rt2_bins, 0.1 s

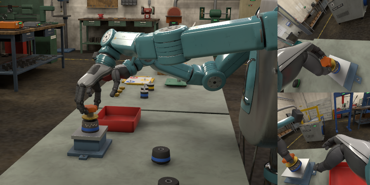R 622 -45 148, 12 78 -61, 99 -15 0, 71, tips 15 4 124, 21 90 126, 4 90 125. L 613 113 135, -1 0 -100, -46 -89 1, 36, tips 15 -20 124, 21 -72 125, 4 -71 125. Base. Camera 240 1224 459, 19 -96 -23, -98 -19 1

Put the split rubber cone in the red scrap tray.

0 128 128 128 128 128 128 65 128 128 128 128 128 128 128 128 128 128 128 128 127 128 130 198 128 128 128 128 128 128 128 128 128 128 128 128
